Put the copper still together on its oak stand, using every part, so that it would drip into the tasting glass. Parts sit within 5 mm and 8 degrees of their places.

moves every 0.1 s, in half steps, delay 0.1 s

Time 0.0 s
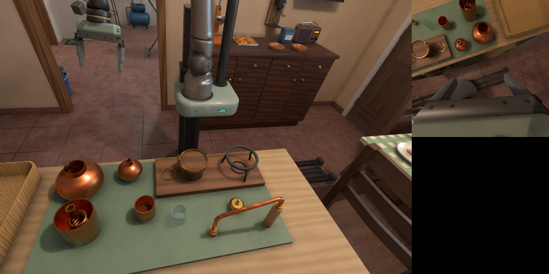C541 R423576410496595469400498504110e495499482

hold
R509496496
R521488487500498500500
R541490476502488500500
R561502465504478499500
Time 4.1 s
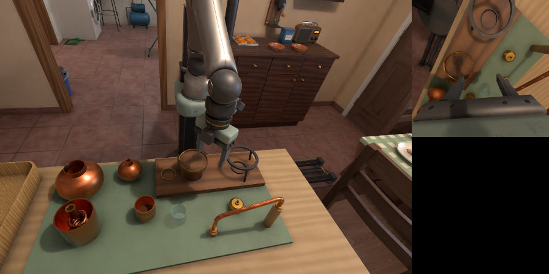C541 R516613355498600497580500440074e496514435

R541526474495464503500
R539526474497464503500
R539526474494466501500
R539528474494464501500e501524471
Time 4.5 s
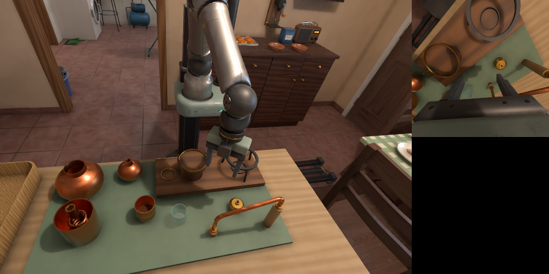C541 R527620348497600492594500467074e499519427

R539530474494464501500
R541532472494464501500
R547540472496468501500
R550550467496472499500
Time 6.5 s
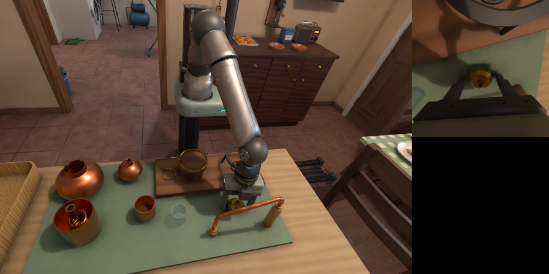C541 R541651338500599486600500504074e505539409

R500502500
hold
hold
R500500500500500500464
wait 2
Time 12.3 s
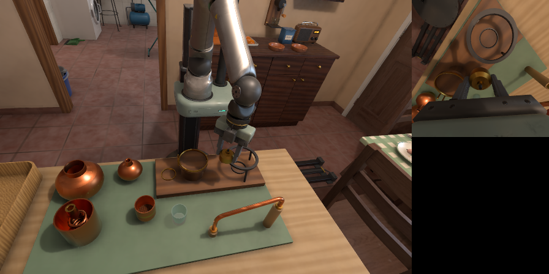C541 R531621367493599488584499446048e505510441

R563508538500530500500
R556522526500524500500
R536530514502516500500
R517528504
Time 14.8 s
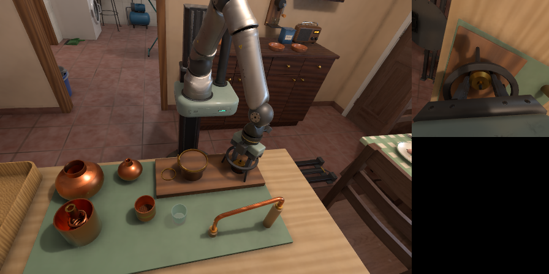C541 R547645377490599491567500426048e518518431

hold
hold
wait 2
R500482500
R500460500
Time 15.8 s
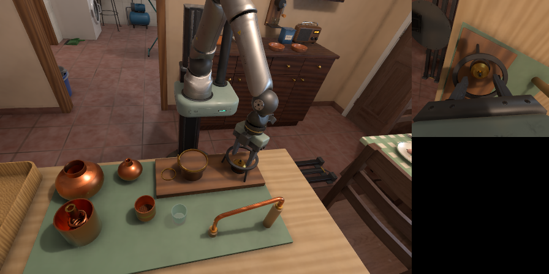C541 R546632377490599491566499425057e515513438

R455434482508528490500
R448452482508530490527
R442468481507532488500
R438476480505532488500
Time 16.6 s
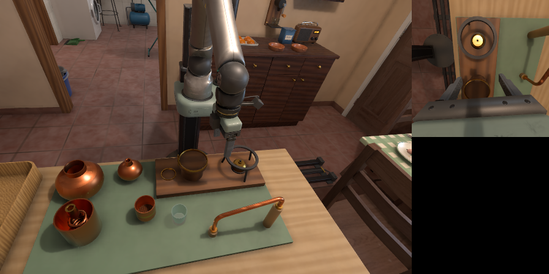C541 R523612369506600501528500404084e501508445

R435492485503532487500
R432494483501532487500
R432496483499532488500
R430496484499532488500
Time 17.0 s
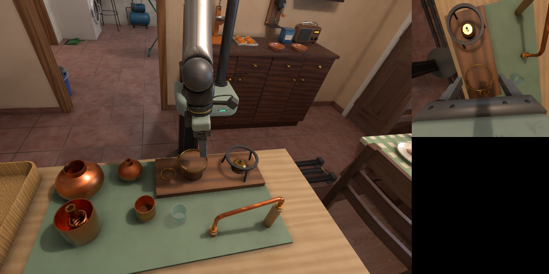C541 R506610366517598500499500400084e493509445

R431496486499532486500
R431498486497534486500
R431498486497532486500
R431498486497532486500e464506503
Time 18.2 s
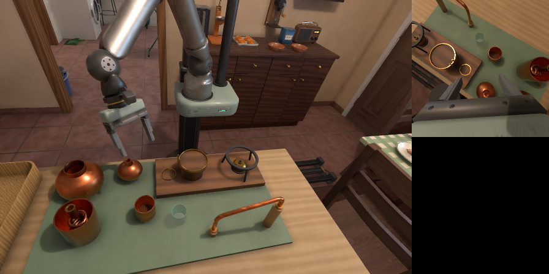C541 R460610357533589468432499427084e474512446

R426504491489532490500
R426504491490532492500
R426506491488532495500
R424508493488534495500
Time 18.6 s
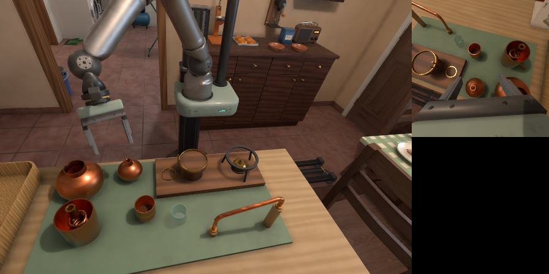C541 R443610355530583454416500446084e468514447

R423510496486534495500e464512511
R421514496486532495500
R417522497489526496500
R421526496491520498500
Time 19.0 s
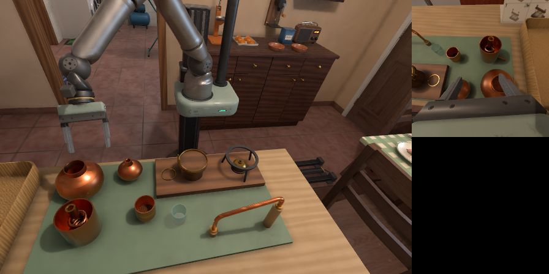C541 R426613354520577439405500469084e460517449

R444528497496512499500
R470526497498504500500
R489516496
hold
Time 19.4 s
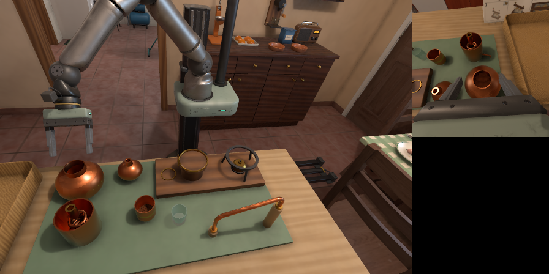C541 R413619353514574435402500478084e453522447

hold
hold
hold
R503514495
R505530488
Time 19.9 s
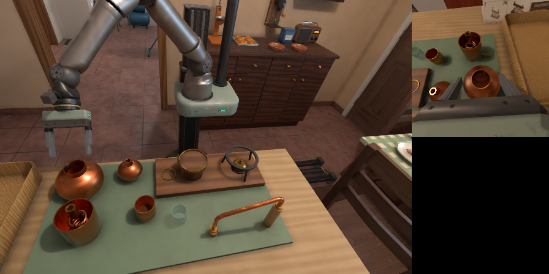C541 R413620353514574435402500478084e452523446

R505538485
R505534485
R503530487
R502524489
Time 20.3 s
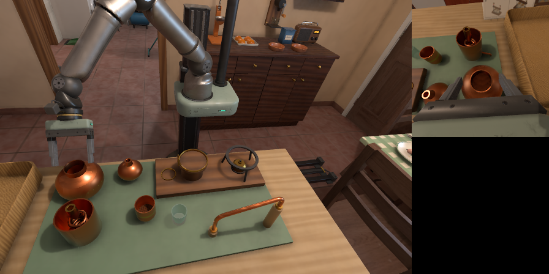C541 R414627350514574435402500478084e449527444

R501516494
R501510496
hold
hold
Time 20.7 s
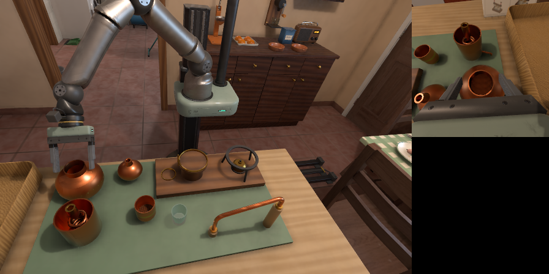C541 R414631348514574435402500478084e448529442

R500500500
hold
R500500500500502500461
hold
hold
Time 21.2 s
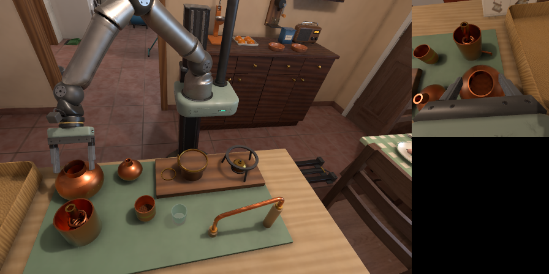C541 R414631348514574435402500479070e448529442

hold
hold
hold
R500484500
R504466501500498500500
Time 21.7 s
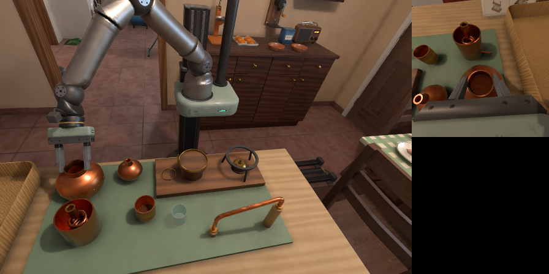C541 R414631348514574435402500479057e448529442

R515442503500496500500
R530426507500494500500
R554422512498490500500
R572430516498484500500
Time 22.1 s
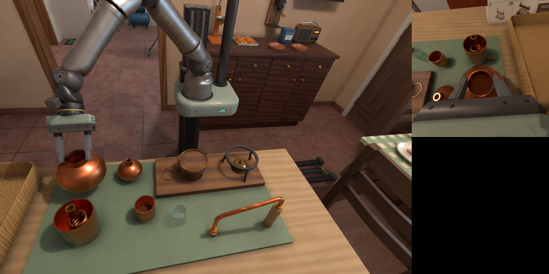C541 R421616350517574435403500474057e457520446

R582440515500482500500
R591450517500482500500
R595458520500480500500
R595464520500480500500e539472532
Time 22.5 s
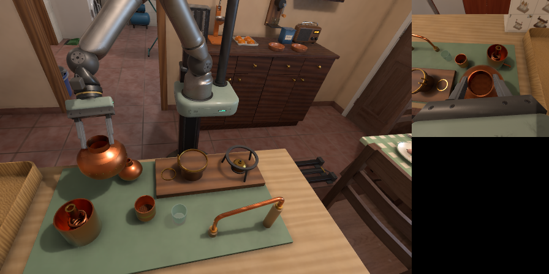C541 R438605353525574438407500463057e466513451

R597470520500480498500
R598472522500480498500
R601476519500480500500
R602480521498480500500
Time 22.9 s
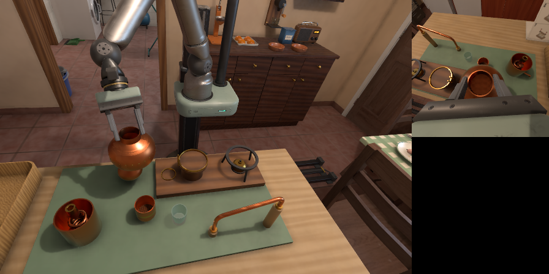C541 R460599358534574443414500449057e475507458

R600484521500480500500
R600486521500480500500
R602488521500480500500
R600490523500482500500
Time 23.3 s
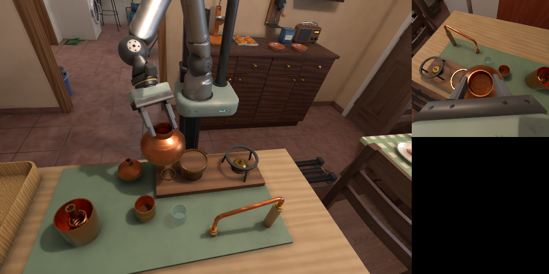C541 R486596363543575449424500435057e486502464

R600492523500482498500
R600494523500480498500
R600496521500480500500
R600498521500480500500
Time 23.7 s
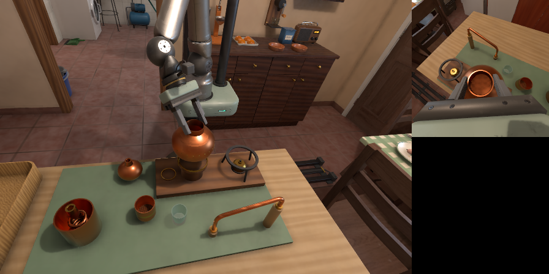C541 R506595367550574455433500426057e491501467

R600502523500480500500
R600504523500482500500
R600508523500482500500
R596512522500482500500
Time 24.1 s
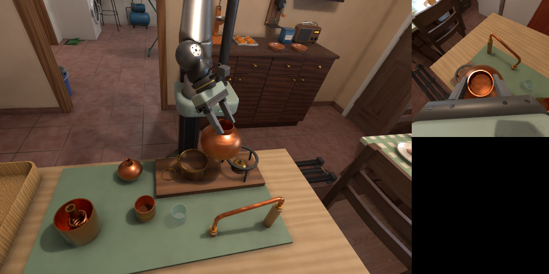C541 R529596372556575463445500417057e496500468

R589518520500486500500
R576526517500492498500e496506476
R550528511500496498500
R520526506500498500500
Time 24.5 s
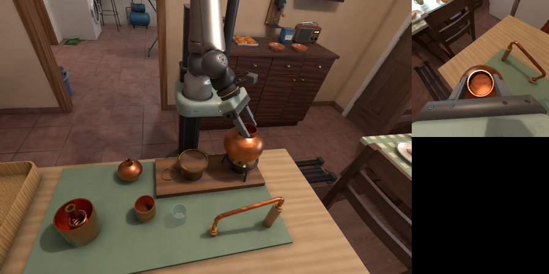C541 R548602376559574468453499412057e497501463

R507514502
hold
hold
hold
hold
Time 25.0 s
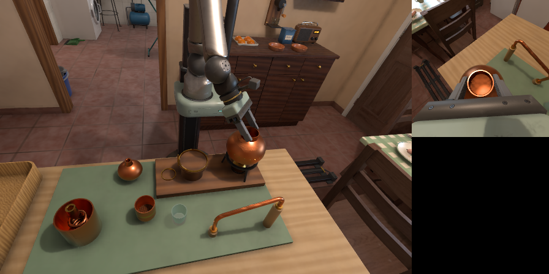C541 R549604377559574468453500412057e496502461

R498500500
R499504502
R499508502
R498508500
R500508500
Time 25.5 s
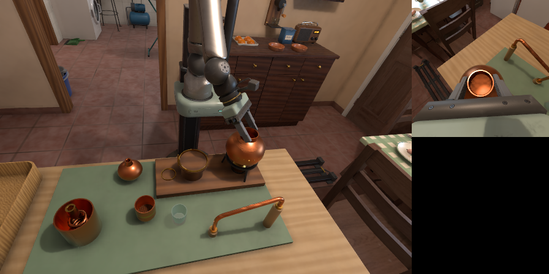C541 R549606377559574468453500412057e495502460

R500508500
R500508500
R498508500
R498508500
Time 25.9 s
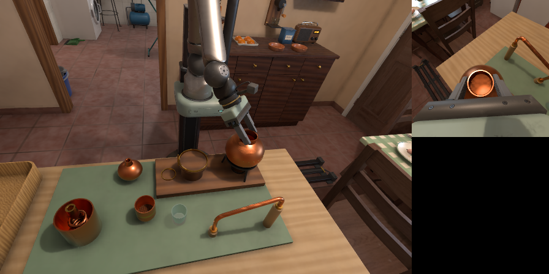C541 R549608377559574468453500412057e495503459

R500508500
R500508500
R500506502
R500504502
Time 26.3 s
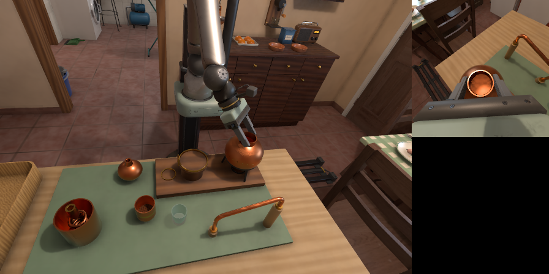C541 R549610377559574468453499412057e494504457

hold
hold
R500502500500500500518
hold
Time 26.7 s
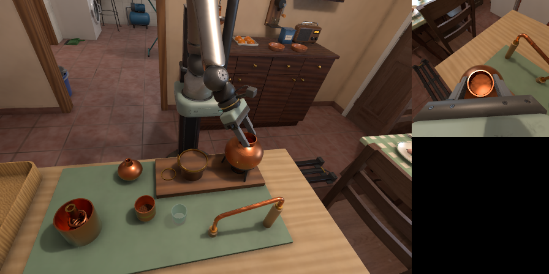C541 R549611377559574468453500412060e494504456

hold
hold
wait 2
R493482504
R485466506
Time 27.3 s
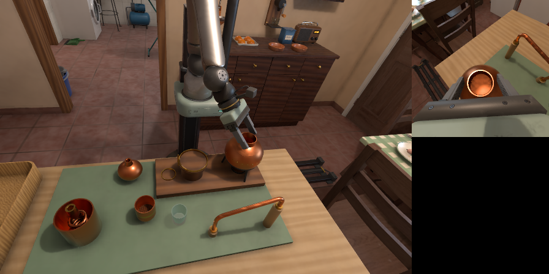C541 R549611377559574469453500412075e493504456

R475458506
R461460501500502500500
R439474486500506500500
R421492472502512500508
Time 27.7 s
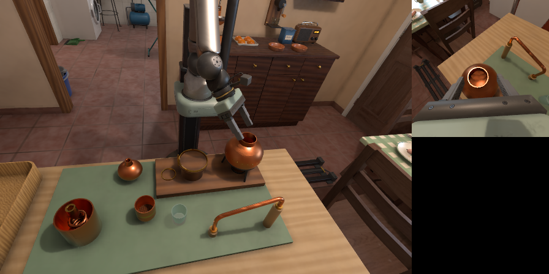C541 R542602377559574468452499412075e496501465

R410506460502516501500
R409512454500516502500
R409518448500518500500
R411522445500518500500
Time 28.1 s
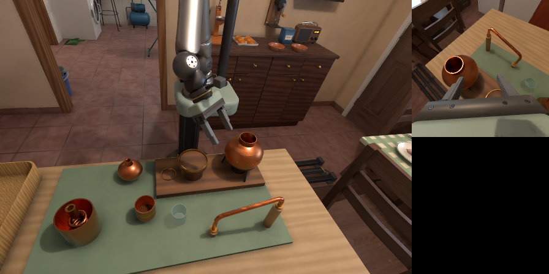C541 R522603368554575462442500419075e492502462

R413524447500518502500
R415526444500518502500e456522461
R417526444500518500500
R417528444500518500500
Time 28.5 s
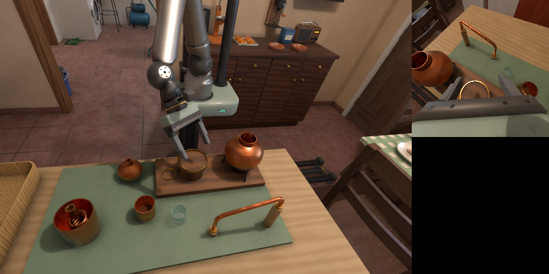C541 R502609356548575455431500427083e483507453

R419532443499518502500
R419534443498518500500
R421538443500518500500
R423542444500518502500
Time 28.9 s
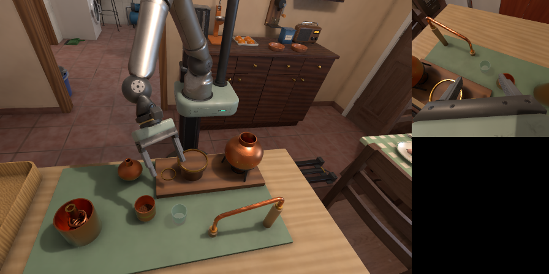C541 R484616343542575449422500437083e474514443

R434546448500516502500
R444548456500512500500
R466542469500508500500
R486532483
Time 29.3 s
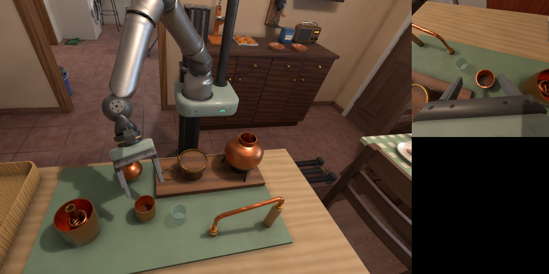C541 R470627332536576445416501446083e467523433

R496516493
hold
hold
hold
